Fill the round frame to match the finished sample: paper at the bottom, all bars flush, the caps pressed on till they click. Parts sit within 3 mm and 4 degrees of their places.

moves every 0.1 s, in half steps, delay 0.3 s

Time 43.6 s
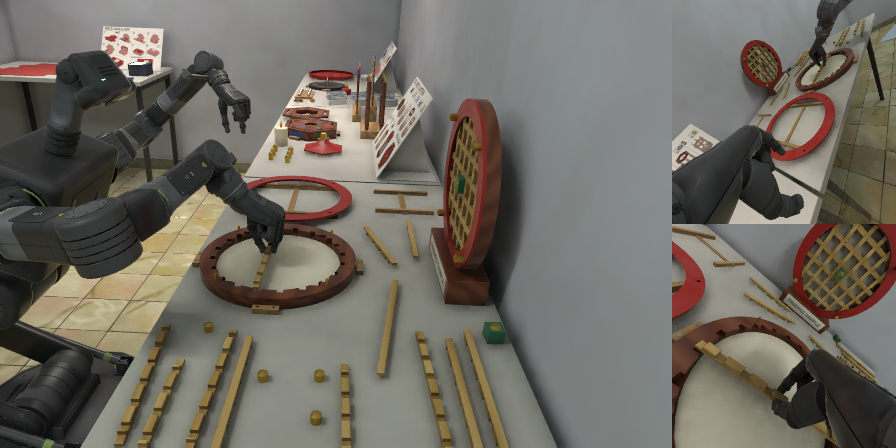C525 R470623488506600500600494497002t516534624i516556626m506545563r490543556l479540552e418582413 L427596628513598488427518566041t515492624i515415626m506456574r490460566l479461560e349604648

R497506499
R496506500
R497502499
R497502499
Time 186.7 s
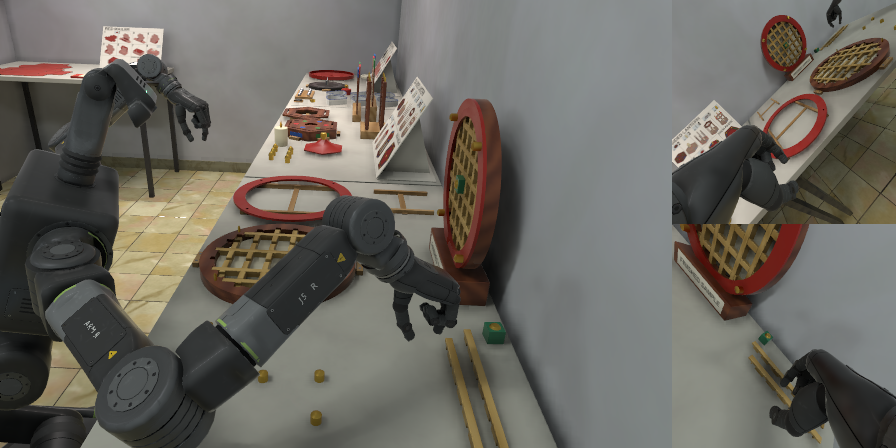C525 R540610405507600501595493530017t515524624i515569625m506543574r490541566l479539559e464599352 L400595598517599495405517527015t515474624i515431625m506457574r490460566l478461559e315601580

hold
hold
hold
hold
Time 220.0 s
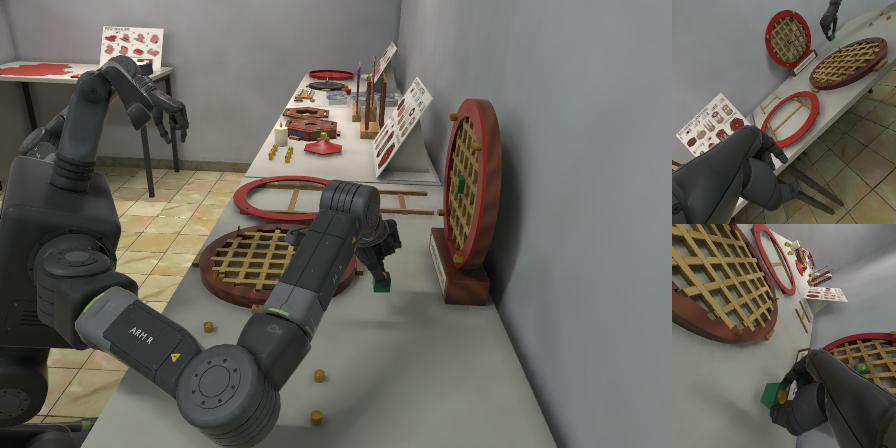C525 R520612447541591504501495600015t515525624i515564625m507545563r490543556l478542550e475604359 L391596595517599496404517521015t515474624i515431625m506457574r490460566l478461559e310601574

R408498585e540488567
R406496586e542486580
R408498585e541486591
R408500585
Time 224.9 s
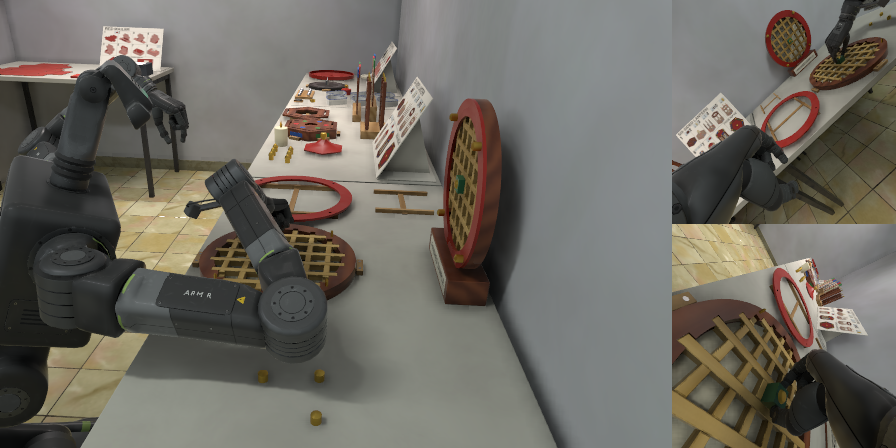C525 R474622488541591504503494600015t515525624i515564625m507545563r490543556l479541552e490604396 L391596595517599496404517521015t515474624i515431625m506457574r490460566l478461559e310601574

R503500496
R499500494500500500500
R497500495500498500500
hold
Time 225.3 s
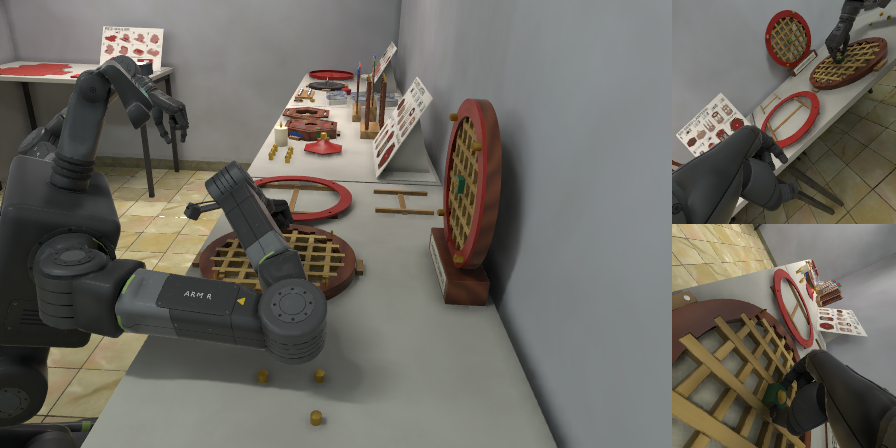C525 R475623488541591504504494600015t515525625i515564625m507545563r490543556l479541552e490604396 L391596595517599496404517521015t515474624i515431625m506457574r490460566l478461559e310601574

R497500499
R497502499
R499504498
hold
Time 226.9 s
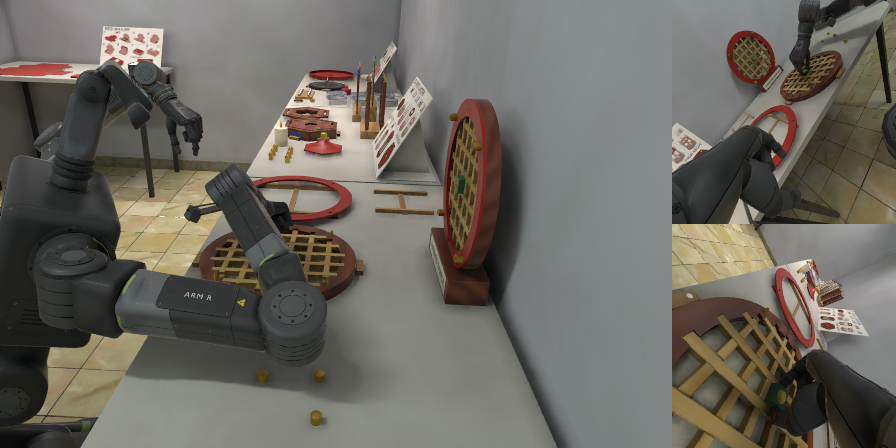C525 R474624488541591504503494600018t515523625i515566626m507545563r490543556l478541553e490605396 L407603579507600497422508562032t515486625i515420625m506457574r490460566l478461559e324597581

R490448503498492505500t500494500m500500506r500498507l500500503 L547520446505540506500e575488517
R470436512494476519500m500500506r500500504l500500503 L528510466504524503500
R449438523489458532500m500500505r500500504 L514504480501514502500
R439456530486446540500m500500504r500500502
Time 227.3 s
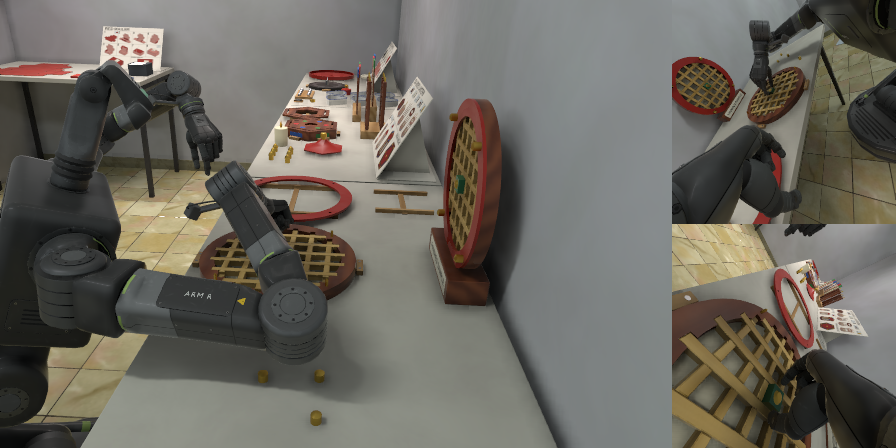C525 R474621488540592504502495600031t515515625i515577626m507544567r490542559l478540556e490602397 L418609567501600499446501584032t515486625i515420625m506457574r490460566l478461559e341596587

R438474533487444542500r500500502l501500501
R447486528489452537500m500500501
R457490521490462529500r500500501
R473494513494476519500r500499501l500499501
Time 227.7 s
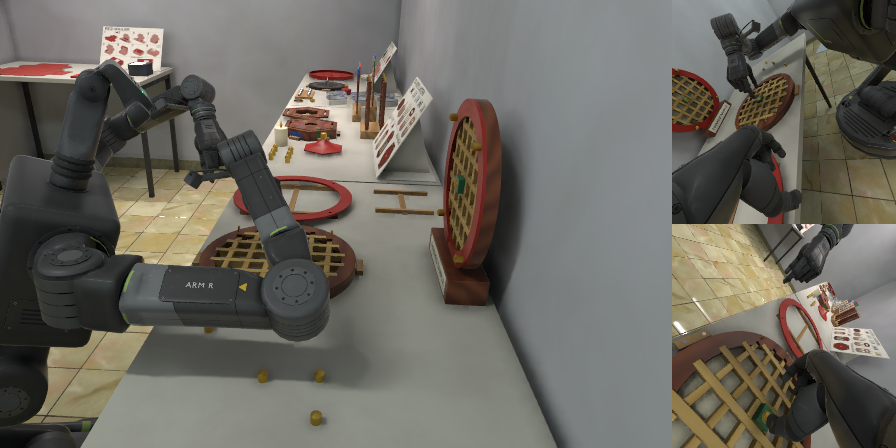C525 R464611493520598505476500597033t515513625i515579626m507544573r490541564l478540558e490600406 L421610564500600500453500589032t515486625i515420625m506457574r490460566l478461559e344595587

R485498505496488511500
R494498501r500499501
hold
hold
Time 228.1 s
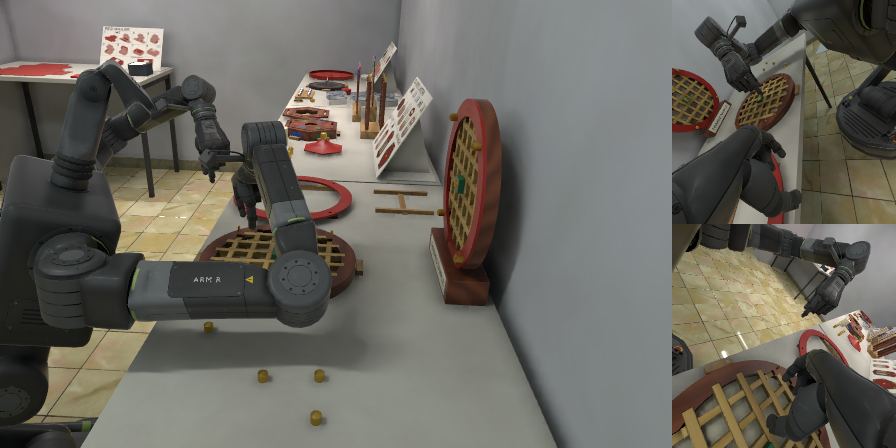C525 R456610497501600501454500589033t515513625i515579626m506544574r490541565l478539559e490602414 L421610564500600500453500588032t515486625i515420625m506457574r490460566l478461559e344595587

Rl501500500
hold
B501502498
B502508494
B505517487
B508527480
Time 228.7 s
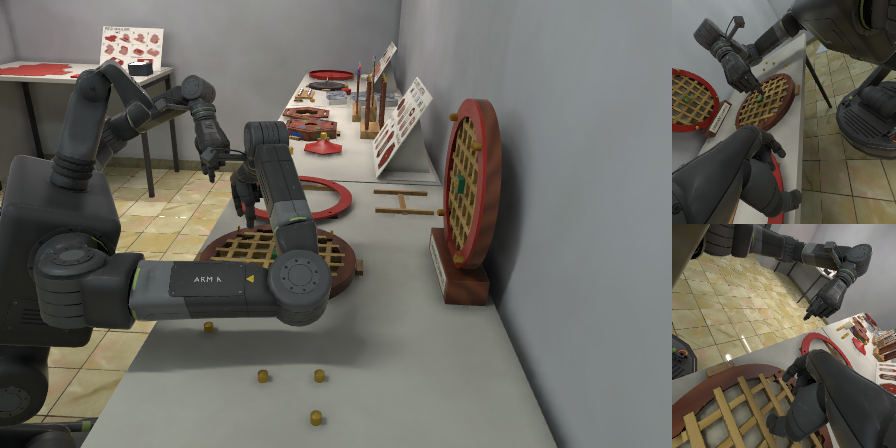C525 R456610497500600500454500589033t515513625i515579626m506544574r490540566l479539559e490602414 L421610564500600500453500588032t515486625i515420625m506457574r490460566l478461559e344595588

L499500503 B511536473
B514544466
B516551461
B518556457
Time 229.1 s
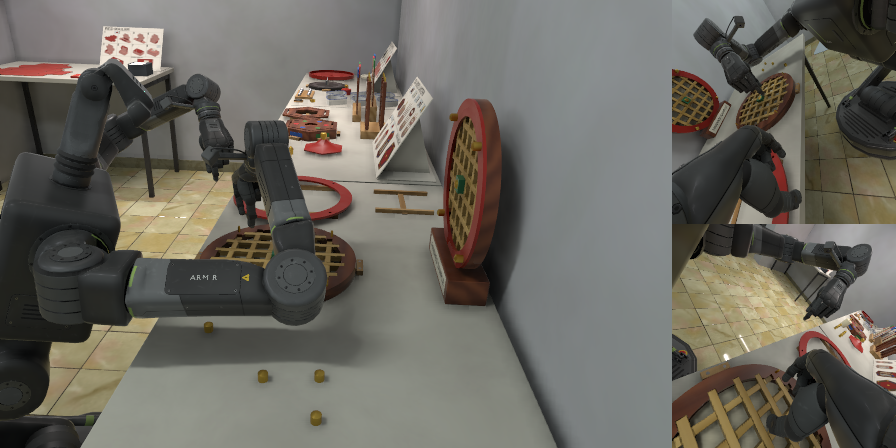C525 R457610501500600501458500591033t515513625i515579626m506544574r490540566l479539559e486602418 L425610569500600500457500590032t515486625i515420625m506457574r490460566l478461559e350595598

B520560453
B521564450
B522567448
B523568448
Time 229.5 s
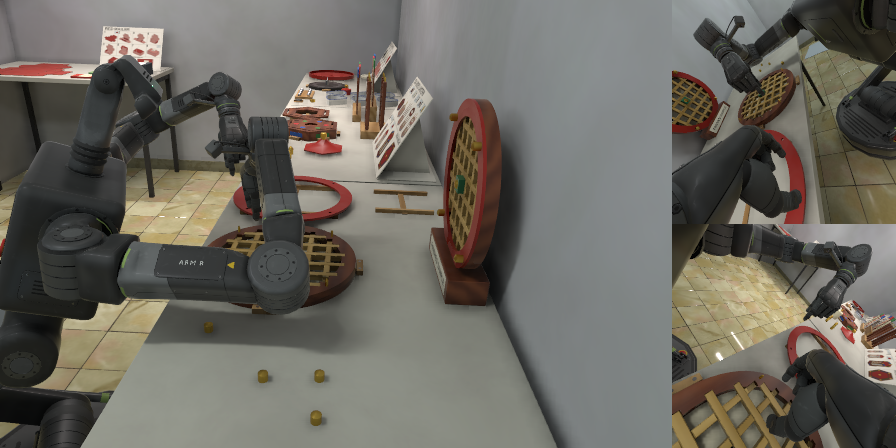C525 R459610513500600500470500595033t515513625i515579626m506544574r490540566l479539559e479602426 L437610585500600500469500595032t515486625i515420625m506457574r490460566l478461559e365595621

B523567448
B522565450
B520562452
B518557456
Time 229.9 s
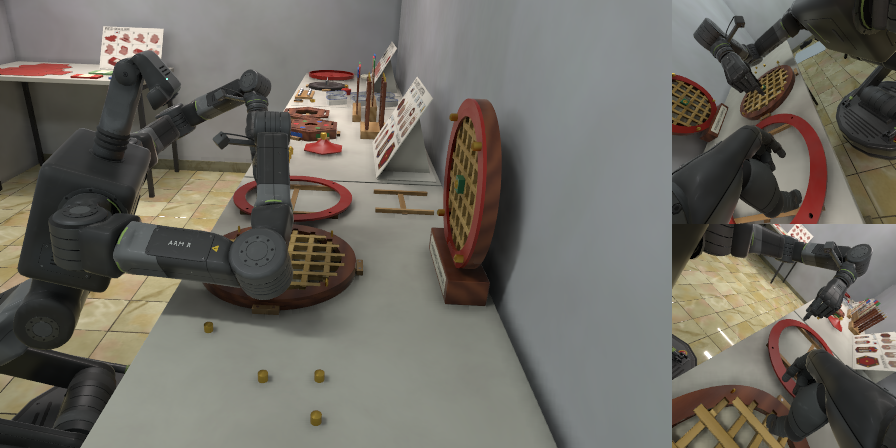C525 R464610525500600500483500598033t515513625i515579626m507544574r490540566l479539559e471602437 L451610599500600500482500598032t515486625i515420625m506457574r490460566l478461559e388595647

B517552460
B515545465
B511537471
B508529478
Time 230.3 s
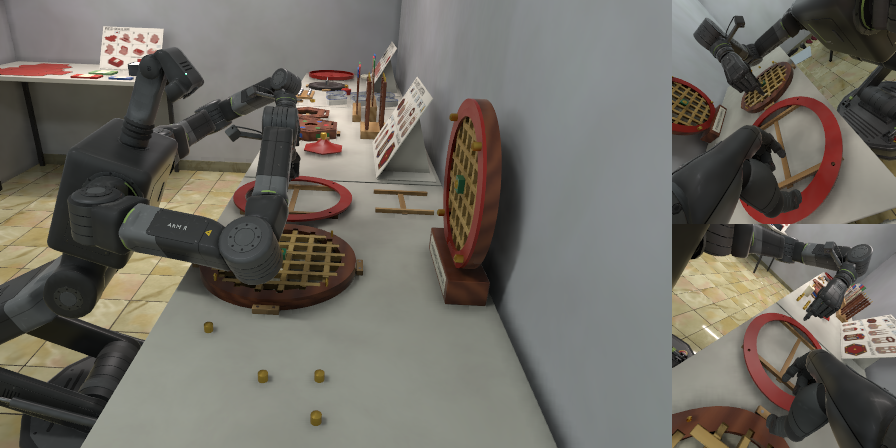C525 R471610537501600500497500600033t515513625i515579626m506544574r490540566l479539559e465602447 L469610612500600500497500600032t515486625i515420625m506457574r490460566l478461559e411595667

B506520485
B503510492
hold
hold
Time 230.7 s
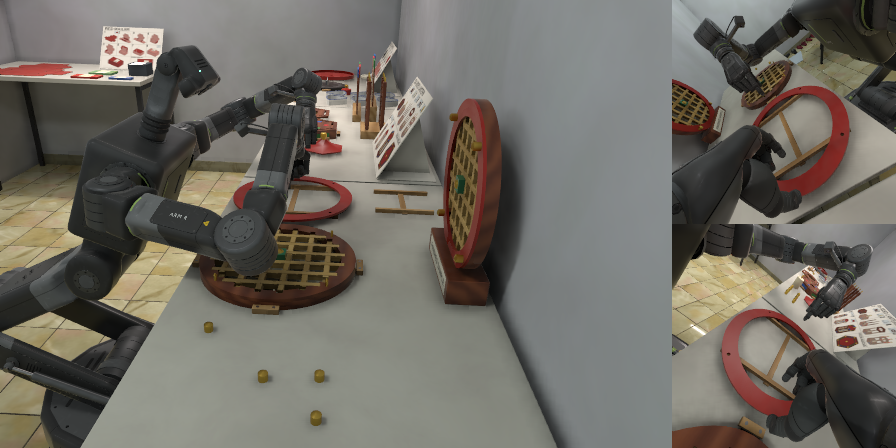C525 R475610542500600500504500600033t515513625i515579626m506544574r490540566l479539559e463602453 L478610617500600500503500600032t515486625i515420625m506457574r490460566l478461559e424595676

hold
hold
hold
Re496488493
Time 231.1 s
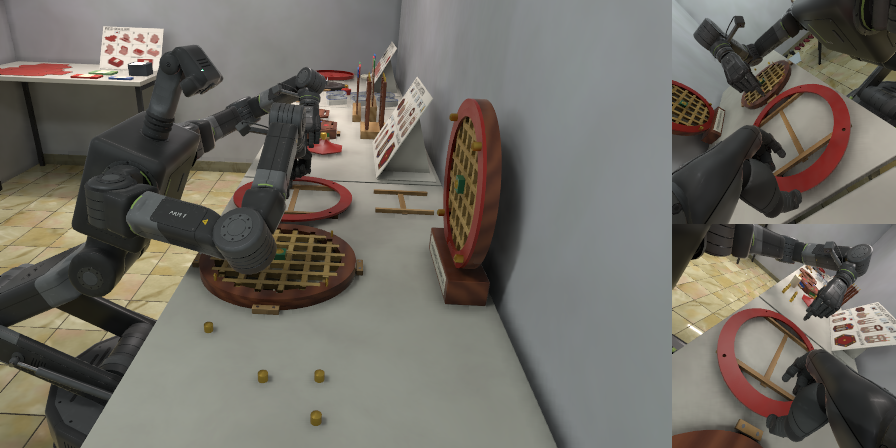C525 R475610541501600500505500600033t515513625i515579626m507544574r490540566l479539559e463602453 L479610616500600500504500600032t515486625i515420625m506457574r490460566l478461559e424595676

Re491468482
Re486452476
Re483446475 L496496497
Re483454479
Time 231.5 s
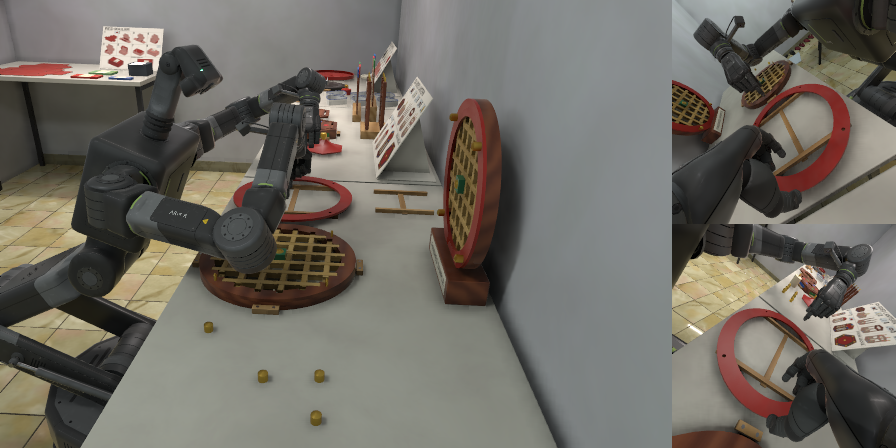C525 R475610542500600500505500600033t515513625i515579626m506544574r490540566l479539559e462599452 L479610617500600500504500600032t515486625i515420625m506457574r490460566l478461559e424595676

hold
L499498498
hold
hold
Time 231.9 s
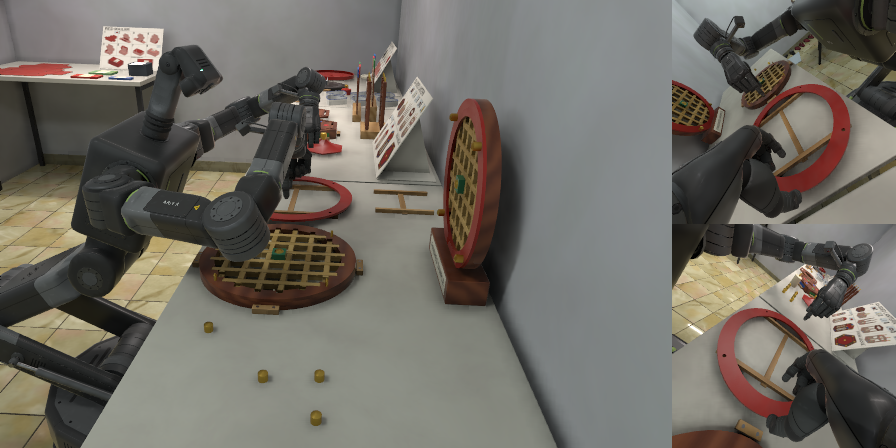C525 R475610542501600500505500600033t515513625i515579626m506544574r490540566l479539559e459590448 L479610617500600500504500600032t515486625i515420625m506457574r490460566l478461559e424594676

hold
R494516496 L494516496
R492536493500498500500 L489536496
R492550493 L487550497
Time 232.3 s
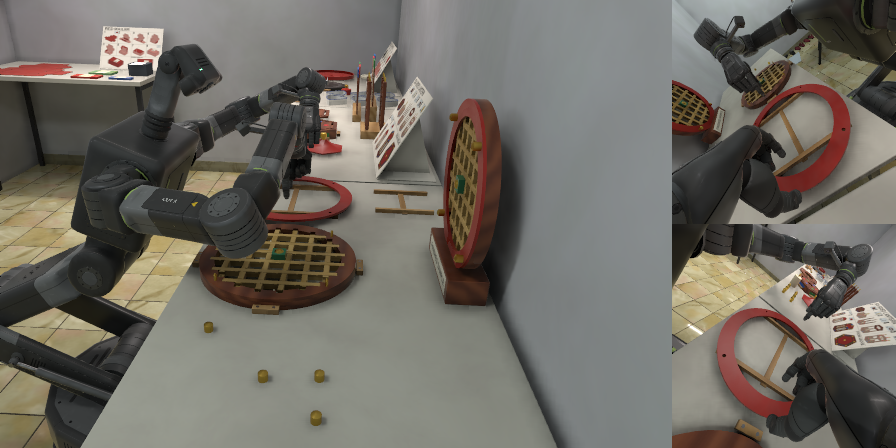C525 R475610542500600500505500600033t515513625i515579626m506544574r490540566l479539559e459591448 L479610617500600500504500600032t515486625i515420625m506457574r490460566l478461559e424594676

R494548496 L490546498500498500500
R495534498 L493534499
R495520498 L495518498
L496506497
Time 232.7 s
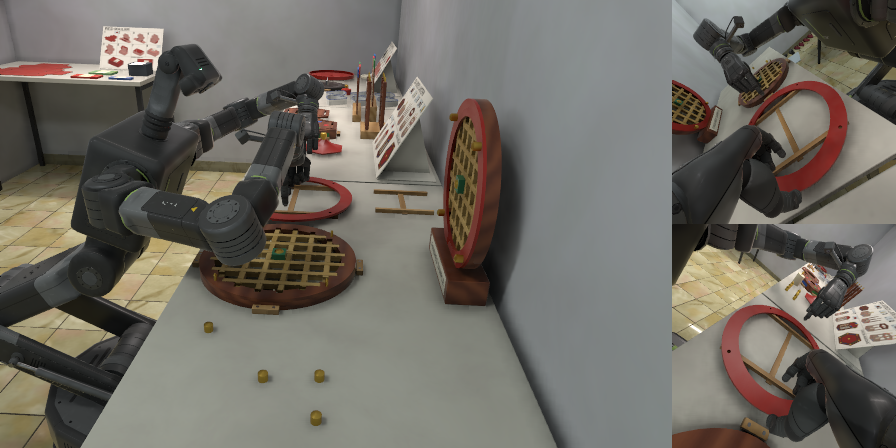C525 R474618541500600500504500600033t515513625i515579626m506544574r490540566l479539559e459595446 L477618616500600500504500600032t515486625i515420625m506457574r490460566l478461559e421597678

R497502499
hold
L497498499
hold
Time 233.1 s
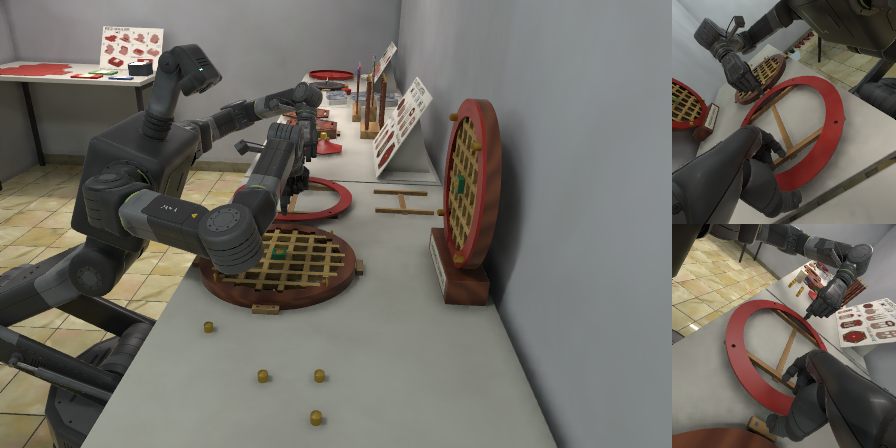C525 R474620541500600500504500600033t515513625i515579626m506544574r490540566l479539559e459597445 L477621616500600500503500600032t515486625i515420625m506457574r490460566l478461559e419597678

hold
R499516503500498500500t500505500i500495500e503504501 L497514499t500493500i500505500
R501534506 L497530499
R502540504t500505500i500495500 L498538501502500499500i500505500
R500528500t500505500i500494500 L500528500t500495500i500505500
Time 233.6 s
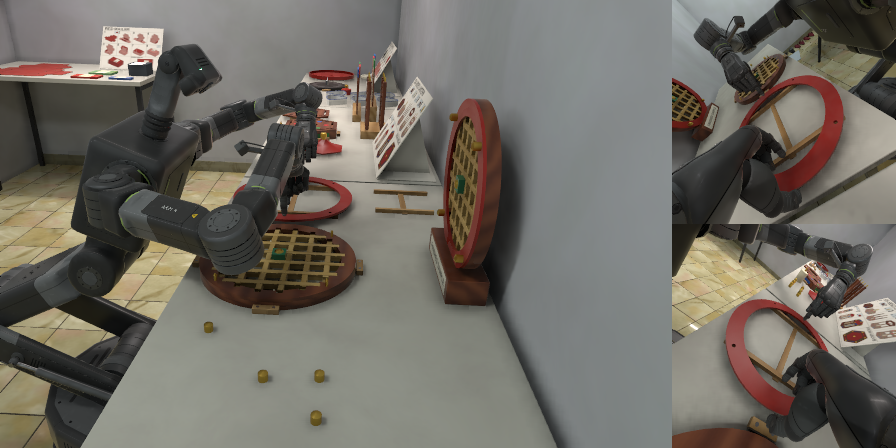C525 R474621541500600500504500600033t515514625i515579626m506544574r490540566l479539559e459597445 L477621616500600500503500600032t515486625i515420625m506457574r490460566l478461559e419597678

R497516499t500504500i500494500 L497518499t500496500i500505500
R497510499t500504500i500494500 L496508497t500496500i500505500
Rt500505500i500494500 L499502498t500496500i500505500
Rt500505500i500494500 L499500498t500495500i500505500
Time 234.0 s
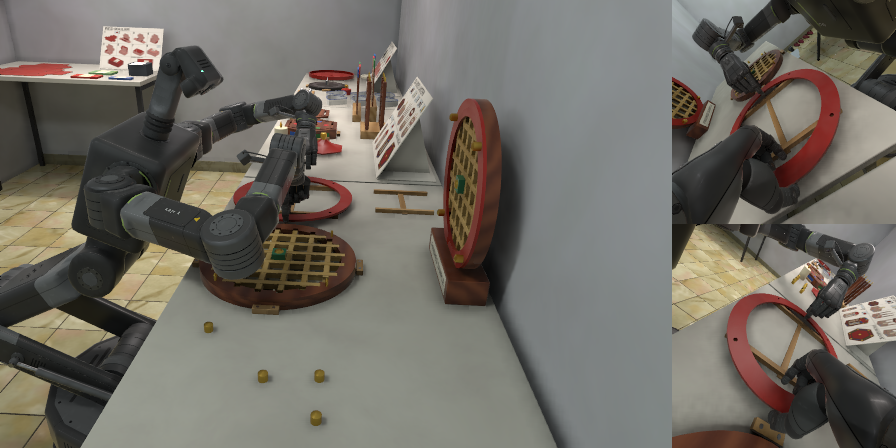C525 R474628542500600500503500600022t515521625i515571626m507544574r490540566l479539559e459600445 L477628617500600500503500600020t515477625i515427625m506457574r490460566l478461559e417599679

Rt500502499i500498499 Lt500499500i500501500
Rt501506498i501494498m500500499r500500499 Lt500495499i500505499m500500499r500500499l501500499
Rt501510498i501490497m500500497r500500497l500500497 Lt500490497i501509497m500500497r500500497l501500497
Rt501512498i501488497l501500497 Lt500488497i501512497
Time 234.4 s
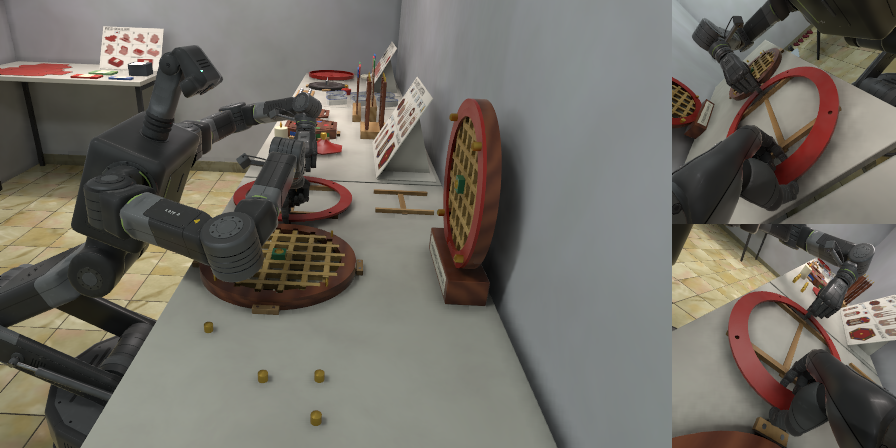C525 R474629542500600500503500600018t515523625i515568626m507544574r490540566l479539559e459601445 L477629617500600500503500600017t515476625i515430626m506457574r490460566l478461559e417599679

Rm500500497r500500497 Lm500500497r500500497
Rm500500497r500500497l501501498 Lt501488497m500500497r500500497l501499497
Rm500500497l500500498 Lm500500497
R499492498m500500497r500500497l500500498 L499490498m500500497r500500497
R496482497m500500497r500501497l500500498 L499480498i502512497m500500497r500499497l500500498
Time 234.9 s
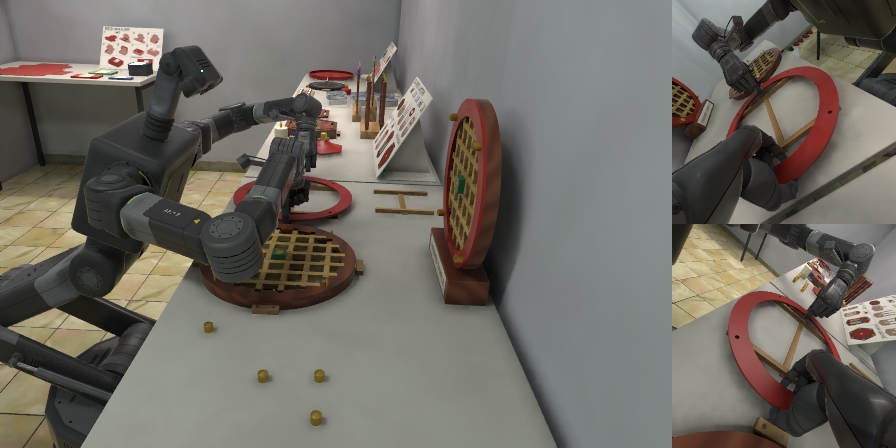C525 R474629542500600500503500600017t515524624i515567625m507544570r490540563l479539556e459601445 L477629617500600500503500600015t515474624i515431625m506457571r490460563l479461557e417599679

R498464496 L500462496
R500448491m500500497r500501497l500501498 L500448491m500500497r500499497l500500498
R508444471 L506444471e534484488
R516454441 L516454441e556480477
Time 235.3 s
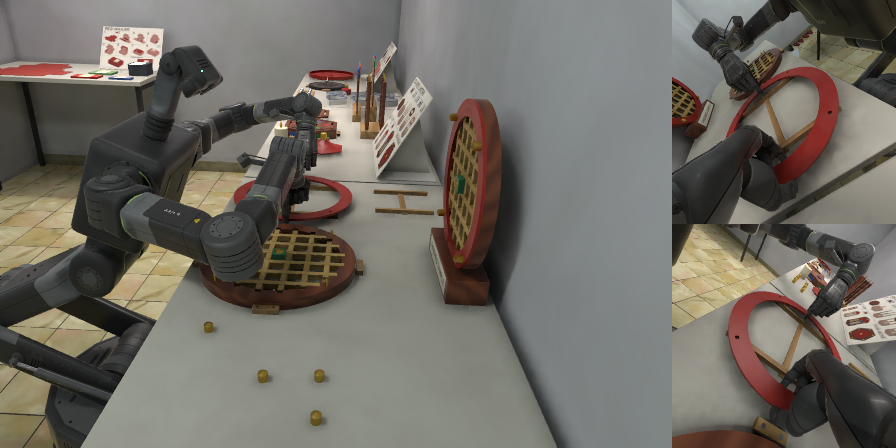C525 R474627542500600500503500600017t515524624i515567625m507544567r490540559l479540554e459600445 L477627617500600500503500600015t515474624i515431625m506457567r490459559l479460553e418599679

R523470415m500501498r500501499l500501499 L525470414m500499498r499499499l500499499
R527488400 L529486401
R527496400501502502500 L528494399
R527498402r499501499l500501499 L529498401499502498500
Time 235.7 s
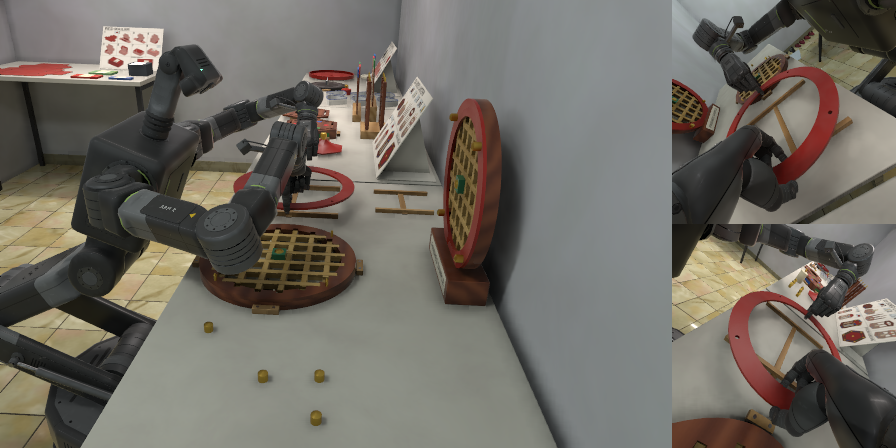C525 R477618535500600500503500600017t515524624i515567625m507544564r490541557l478540552e455596440 L479618610500600500503500600015t515474624i516431625m506457565r490459557l479460552e427596675

R527496402e457506454 L527496402e573488449
R527498400 L528498399e571486445
R527496400 L529498401e570486439
R526496403 L529498401e568490433
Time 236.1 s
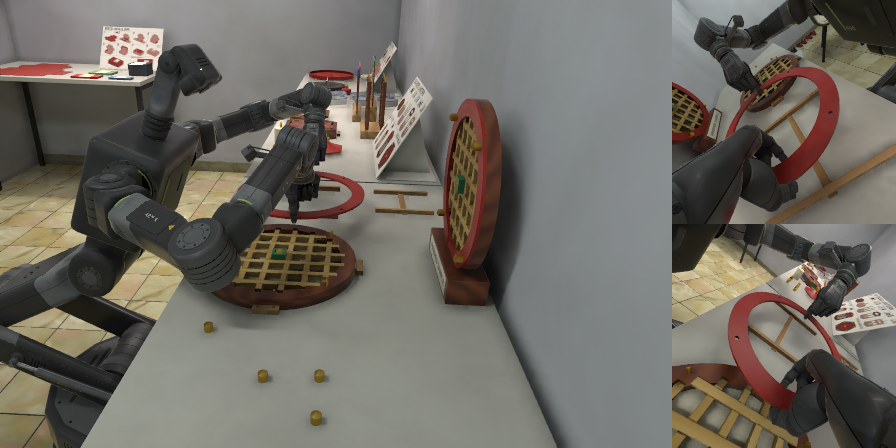C525 R482617517500600501504499600017t515524624i515567625m507545563r490542556l478542551e446599430 L485617591500600501504499600016t515474624i516431625m506456563r490458556l478459551e442594666

R525498410497502499500 L527496409e559490435
R521498421 L523496420e550492440
R517498436 L517498436e540494449
R514498451500500500500 L514498451e531496458
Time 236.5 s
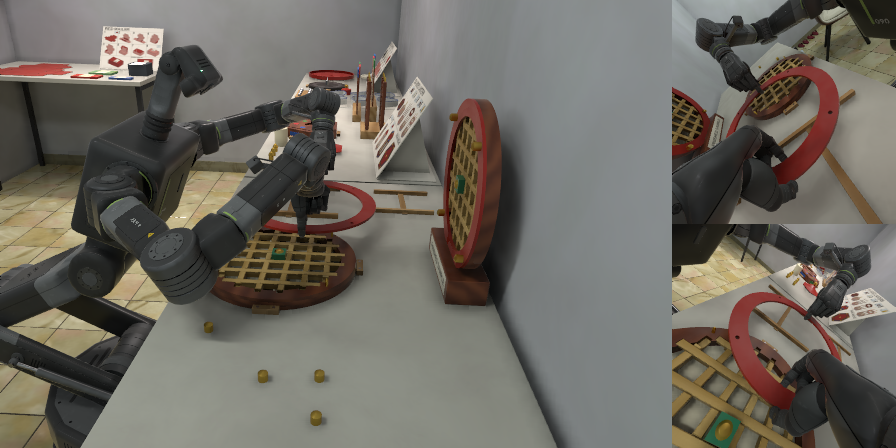C525 R488617498500600501504499600017t515524624i515567625m507545563r489542556l478542551e439600424 L492617572500600501504499600016t515474624i516431625m506456563r490458556l478459551e455592655

R509498464 L509498464e521498470
R505496478 L505496478e514498478
R501496488 L501498488e507500488
Le504502494
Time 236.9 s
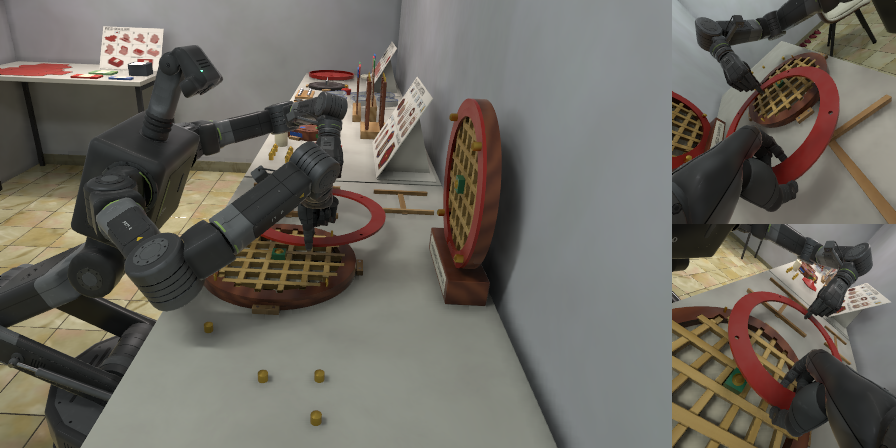C525 R492617486500600500505500600017t515524624i515567625m507545563r489542556l478542551e436600421 L496617560500600501504499600016t515474624i516431625m506456563r490458556l478459551e462590646

hold
hold
L498496501500502500500
hold
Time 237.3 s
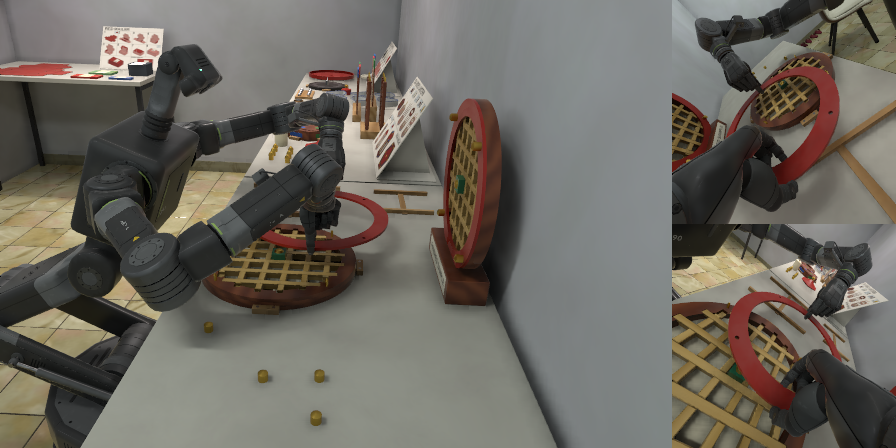C525 R493617483500600500505500600017t515524624i515567625m507545563r489542556l478542551e436600421 L496617557500600500504500600016t515474624i516431625m506456563r490458556l478459551e462590645

hold
Rt500512497i502489497r500501500
hold
R499496503 L499498503
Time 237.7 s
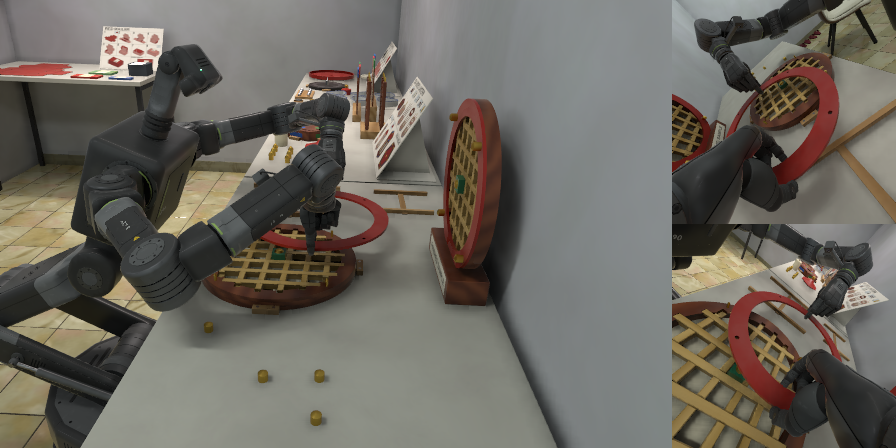C525 R493617483500600500505500600017t514524624i515567625m507545563r490543556l478542551e436600421 L496617557500600501505499600016t515474624i516431625m506456563r490458556l478459551e463590645

R498496505
hold
L497498504
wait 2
B500499500
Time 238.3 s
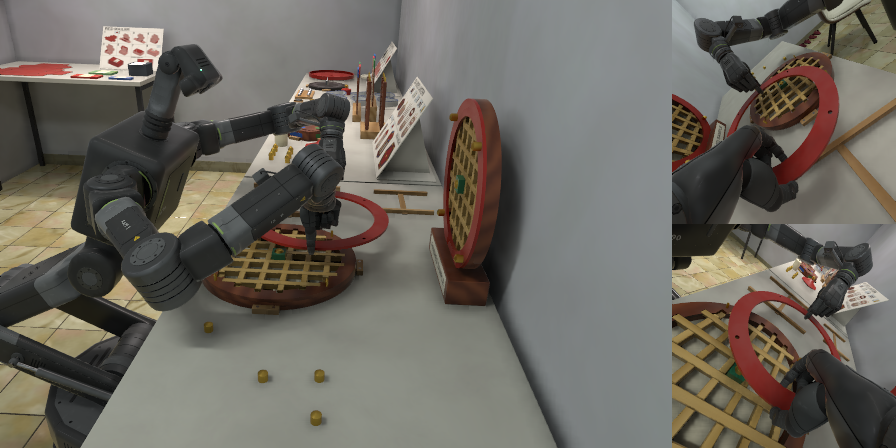C525 R493617484500600500505500600017t514523624i515566625m507545563r490543556l478542551e436600421 L497617558500600501505499600016t515474624i516431625m506456563r490458556l478459551e462590645

B496493500
B490480501
B483466502
B478454503
B474448502
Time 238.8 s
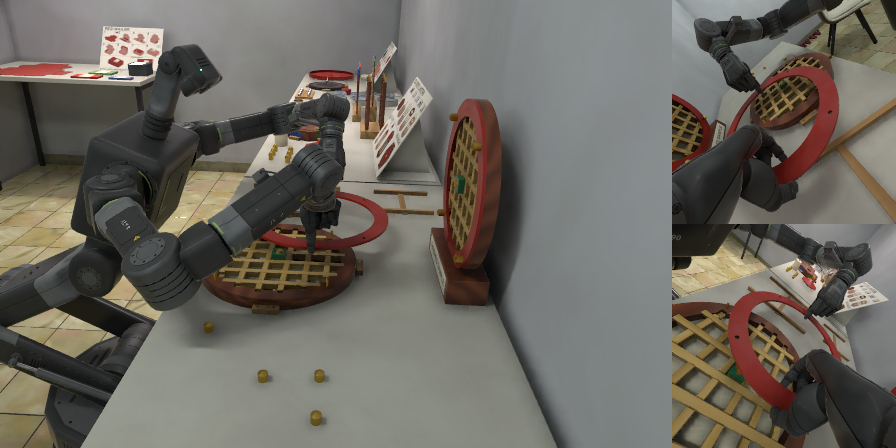C525 R492617482500600500505500600017t514524624i515566625m507545563r490543556l478542551e434600418 L495618556500600500505500600016t515474624i516431625m506456563r490458556l478459551e460591642

B474446503
B475449503
B479457503
B484468501
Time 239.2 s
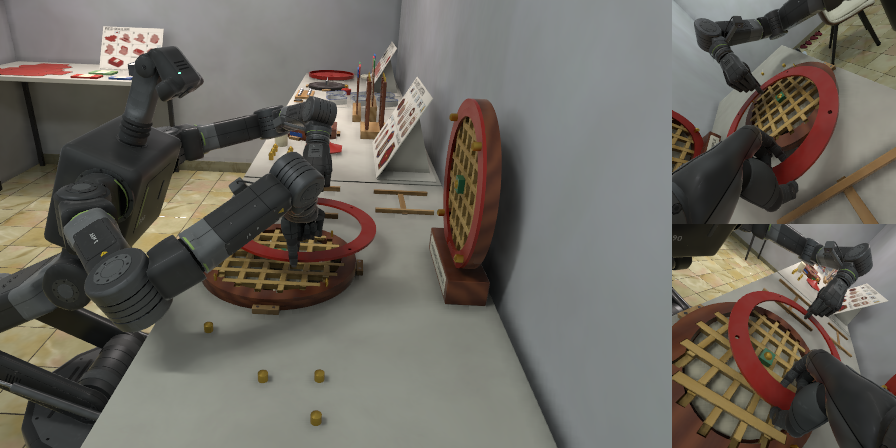C525 R480617461500600500504500600017t514524624i515566625m507545563r490543556l478542551e424600399 L483617536501600501504499600016t515474624i516431625m506456563r490458556l478459551e449590623

B491481501
hold
hold
hold
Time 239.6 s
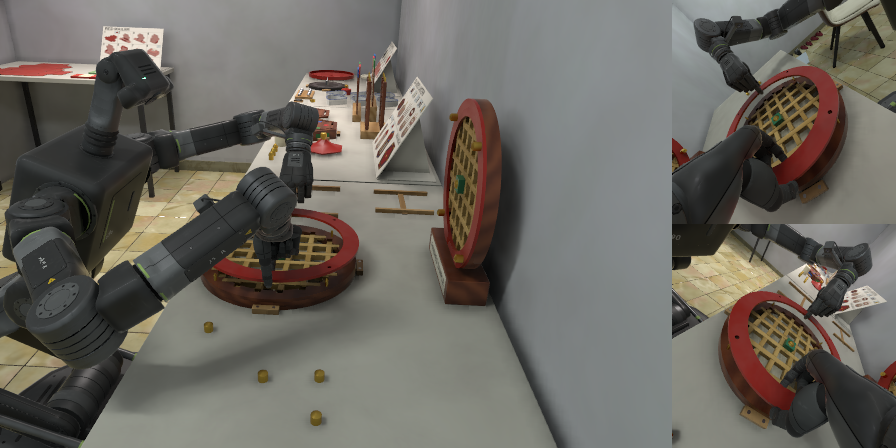C525 R473617449500600501503499600017t514524624i515566625m507545563r490543556l478542551e418600386 L476617523501600501504499600016t515474624i516431625m506456563r490458556l478459551e441591610

hold
hold
hold
hold
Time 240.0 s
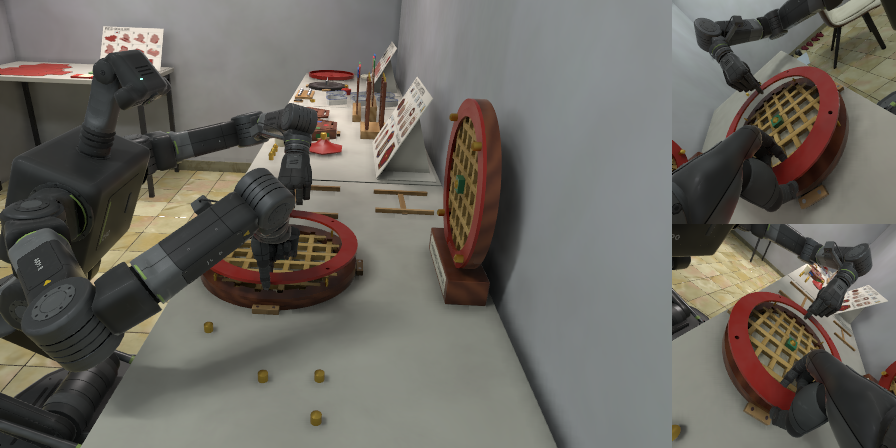C525 R474617449500600500503500600017t514524624i515566625m507545563r490543556l478542551e418600386 L476617523500600500504500600016t515474624i516431625m506456563r490458556l478459551e441591610

hold
R497500508 L497500508
R496504511 L497504513
R496512511 L497512513
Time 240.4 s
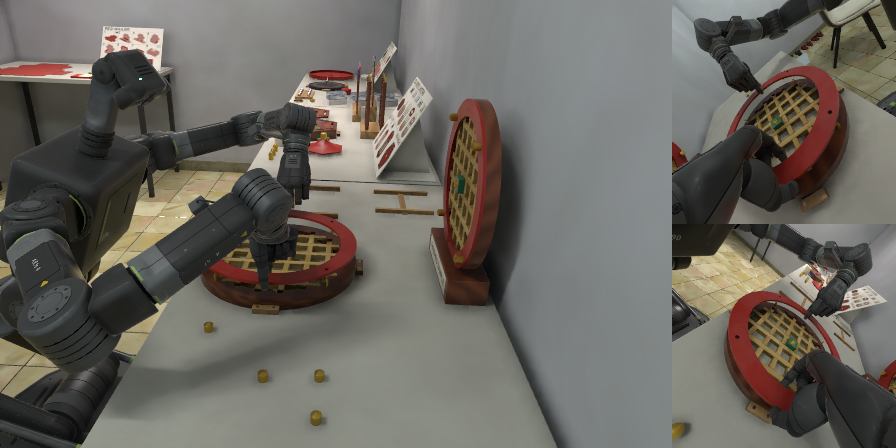C525 R474617449500600500503500600017t514524624i515566625m507545563r490543556l478542551e417600386 L476617523500600501504499600016t515474624i516431625m506456563r490458556l478459551e441591610

R497518508 L499518507
R497516504 L499516503
R498508501 L498510501
R498502501t502512498
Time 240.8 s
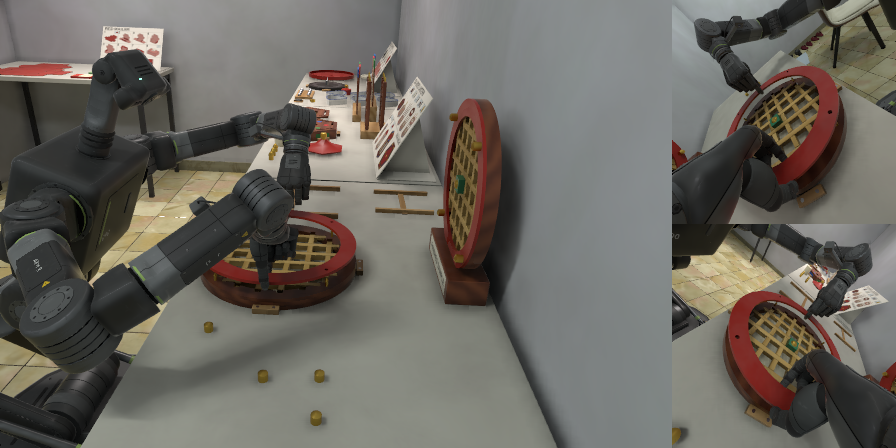C525 R473619450500600500503500600017t514524624i515567625m507545563r490543556l478542551e418601386 L476619525500600500504500600016t515474624i516431625m506456563r490458556l478459551e440592611

hold
hold
hold
R498498501 L498498501
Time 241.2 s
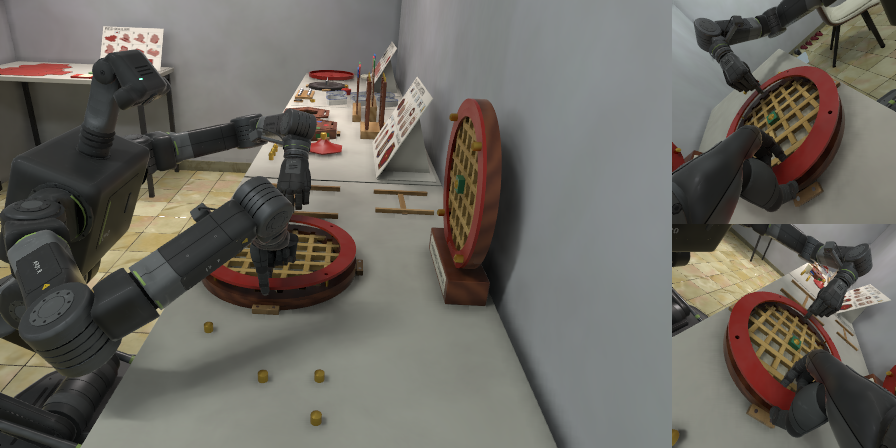C525 R473621450500600500503500600017t515524624i515567625m507545563r490543556l478542551e417602386 L476621525500600501504499600016t515474624i516431625m506456563r490458556l478459551e440593612

R500500500 L498500501
R501502502 L500504500
R501506502 L501506502
R498508501 L499508503
R498508501 L498510501
R498508501 L496510502
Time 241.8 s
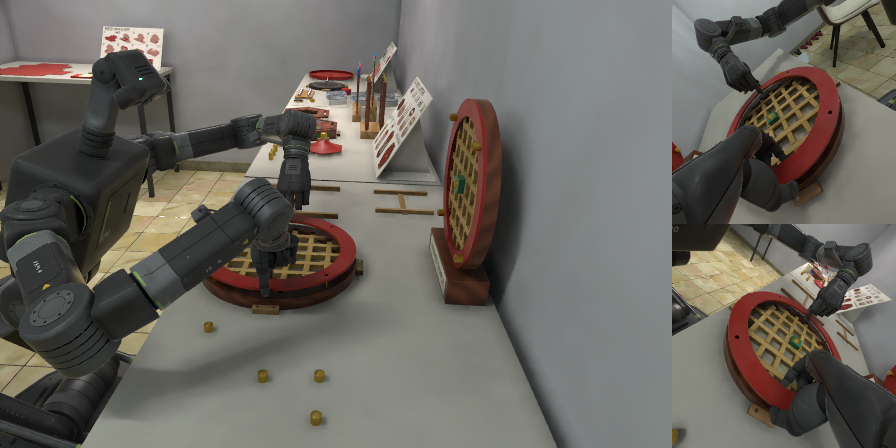C525 R474622450500600500503500600017t515524624i515567625m507545563r490543556l478542551e417602386 L476622525500600501504499600016t515474624i516431625m506456563r490458556l478459551e440593612

R498510501 L498510501
R498510501 L498510501
R498510501 L498510501
R498508501 L496510502
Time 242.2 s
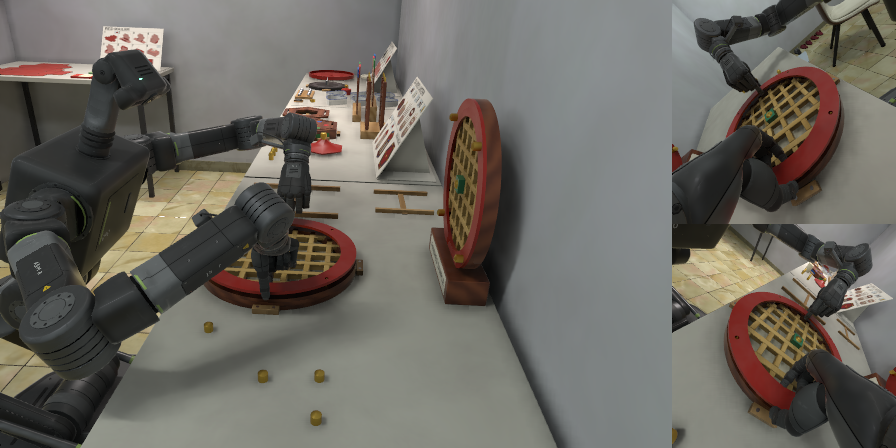C525 R474624450500600500503500600017t515524624i515567625m507545563r490543556l478542551e417603385 L476624525500600500504500600016t515474624i516431625m506456563r490458556l478459551e440595612

R498506501 L498508501
R498502501
hold
R498502501 L498502501
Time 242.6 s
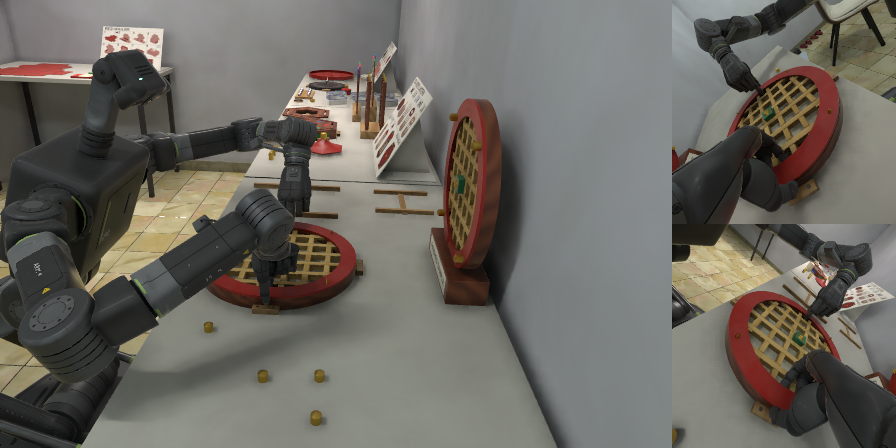C525 R474626450500600500503500600017t515524624i515567625m507545563r490543556l478542551e417604385 L476626525500600500504500600016t515474624i516431625m506456563r490458556l478459551e440596612

hold
hold
R498498501 L498498501
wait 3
Rt501507499i501493499 L498500501t501493499i500507499l500499500
R498502501t500501500i500499500 L498502501t500499500i500501500l500499500
Rt500499500i500501500 Lt500501500i500499500l500501500
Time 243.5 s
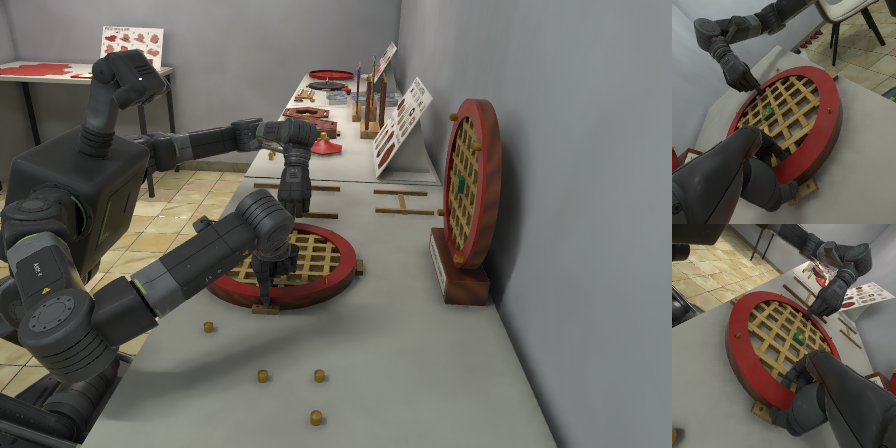C525 R474626450500600500503500600018t515524625i515567625m507545563r490543556l478542551e417604385 L476626525500600501504499600016t515475624i515431625m506456563r490458556l478459551e440596612

Rt500499500i500501500 Lt500501500i501499500l500501500
Rt500498500i500502500 Lt500502500i500498500
Rt500497500i500502500 Lt500502500i500498500
Rt500495500i500506500m500499503r500498502l501499502 Lt500506500i500495500m500501503r500500502l501500502
Rt500497500m500499506r500499504l500499503 Lt500505500i500497500m500500506r501503503l501501503
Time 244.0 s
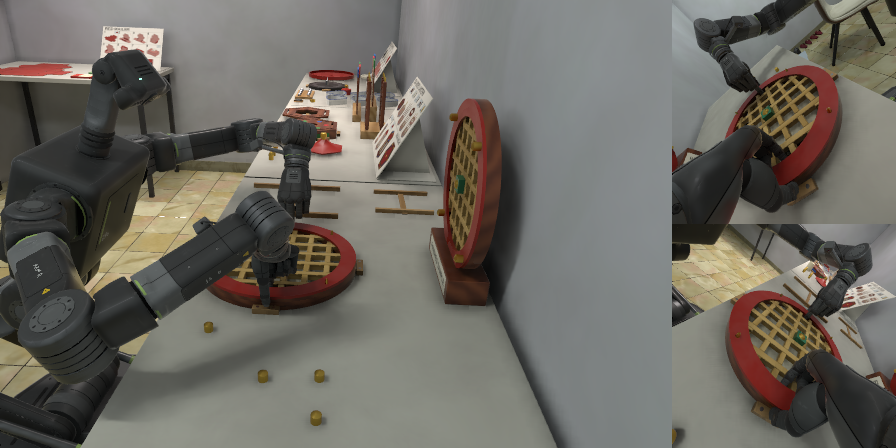C525 R474627450500600500503500600020t515522625i515569625m507545563r490543556l478542551e417604385 L476627525500600501504499600019t515476624i516429625m506456563r489458556l478459551e440596612

R498498501i500504500r500498507l500499503 Li500498500m500500506r500502506
Ri500502500m499500506l501498505 Lm500500506r500501504l501501505
Rm499500506r500500504l501499503 Li499499500m500500505r500500503
Rr500500502l500500503 Lm500500504r500500502l501500504
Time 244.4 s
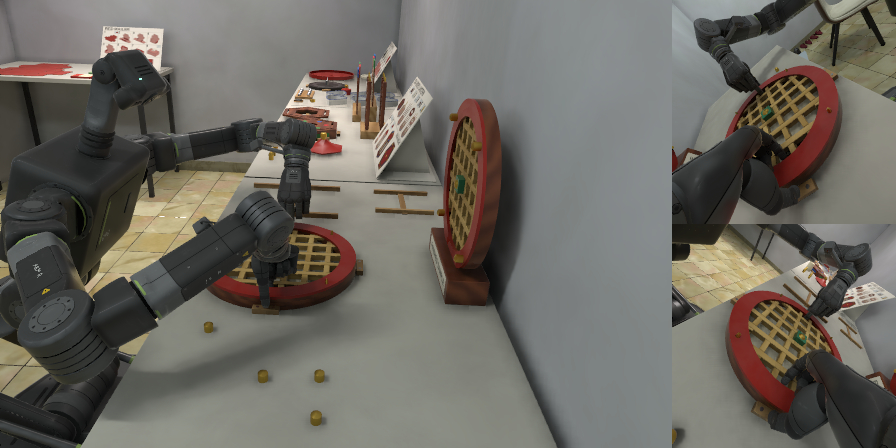C525 R474627450500600500503500600026t515518625i515574625m507544568r490541560l478541553e416604385 L476627525500600501504499600026t515481624i516425625m506456568r490460560l478460554e440596612

Rr500500502l500500502 Lr500500502l500500502
Rm500500501 Lr500500502l500500502
R498496501r500500502 Lm500500501r500500502
Rr500499501l501500501 L498496501r500500502
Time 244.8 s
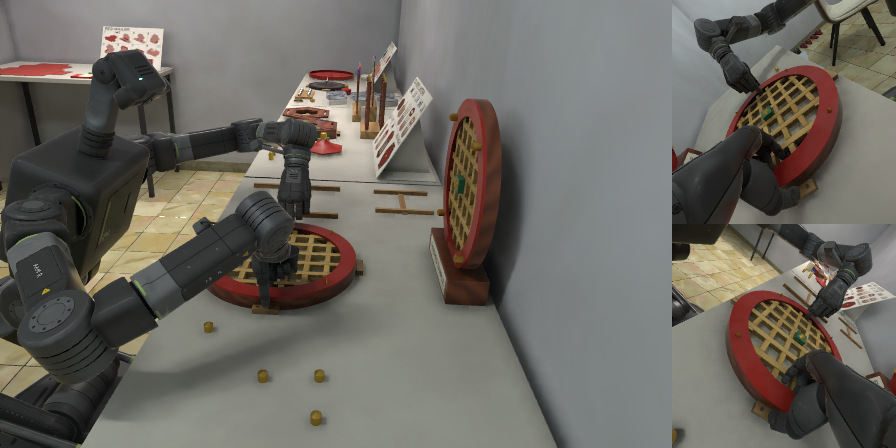C525 R474627450500600500503500600027t515518625i515576625m506544574r490541565l478540558e416604385 L476627525500600501504499600027t515482624i515424625m506456573r490460564l478461559e440596612

R498484501m500500501 L498486501
R498464501 L498460501
R489440492500506500500l500499501 L493436512500496500500
R468426476502518499500 L486418540497490499500
R444430454504534498500 L478422573496482497500e453472554
